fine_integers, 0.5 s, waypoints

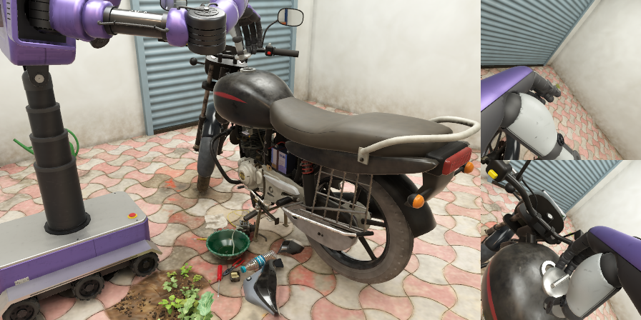R 858 -258 1019, 18 -1 -98, 67 73 11, 70, tips 27 32 218, 37 129 220, 7 127 219, -22 122 213, -49 126 191. L 819 280 1313, 75 -57 -33, -55 -82 16, 168, tips 26 19 216, 37 -182 218, 7 -183 219, -22 -184 213, -49 -181 180. Camera -185 -1736 1285, 52 75 -41, 82 -57 -1
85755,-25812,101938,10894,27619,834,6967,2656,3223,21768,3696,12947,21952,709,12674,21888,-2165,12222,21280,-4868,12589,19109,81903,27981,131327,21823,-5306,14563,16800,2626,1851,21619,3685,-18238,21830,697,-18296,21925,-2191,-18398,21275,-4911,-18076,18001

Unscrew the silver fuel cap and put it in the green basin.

72876,-36488,99551,10454,25208,1901,5476,2704,4738,21559,3629,11758,21758,737,12197,21769,-2166,12272,21282,-4861,12574,19108,81952,28065,131250,21844,-5266,14578,16800,2622,1846,21621,3688,-18232,21832,696,-18291,21926,-2194,-18397,21275,-4913,-18073,18003
